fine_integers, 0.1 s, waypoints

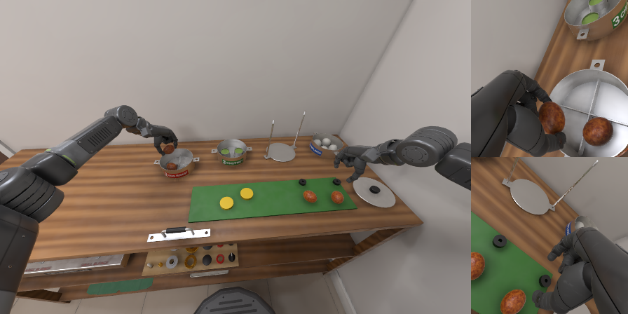R 435 -423 132, 0 0 -100, 100 9 0, 32, tips 15 14 124, 15 79 126, 7 44 74, -10 40 66, -21 39 60. L 671 226 88, 0 0 -100, -71 70 0, 28, tips 15 -16 124, 15 -74 125, 6 -44 67, -10 -41 59, -22 -41 53. Base. Head -6 39. Camera 110 -10 540, 73 -8 -68, -10 -99 1
43483,-42263,13164,-21226,-23142,-28,3245,1505,1406,12448,1475,7943,12554,668,4360,7398,-977,3999,6585,-2130,3889,5959,67074,22620,8767,-12080,28994,-59,2785,1497,-1624,12426,1497,-7449,12523,639,-4369,6682,-979,-4083,5923,-2175,-4091,5321,0,0,0,-1020,6831

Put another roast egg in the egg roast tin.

43462,-42246,13188,-21220,-23126,22,3286,1511,1414,12450,1479,7886,12552,669,4360,7408,-982,3991,6587,-2193,3964,5861,67066,22628,8392,-12085,28969,-36,1335,1513,-2266,12360,1505,-6832,12467,635,-4365,6819,-987,-4050,5991,-2140,-4076,5370,7,5,-11,-1187,6844
